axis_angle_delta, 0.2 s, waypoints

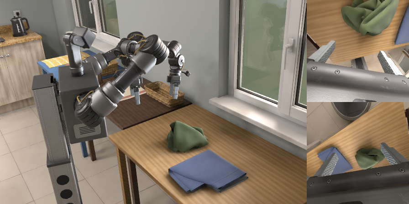R 316 21 1117, 0 0 -100, 0 100 0, 110. L 575 184 1013, -22 -22 -95, -9 -97 24, 110. Base. Camera 41 -1547 1836, 21 88 -43, 96 -26 -8

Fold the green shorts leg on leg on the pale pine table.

right position: 0.0 0.0 0.0
left position: 2.2 1.3 0.7; rotation: 0.36 -0.58 -0.73 13.9
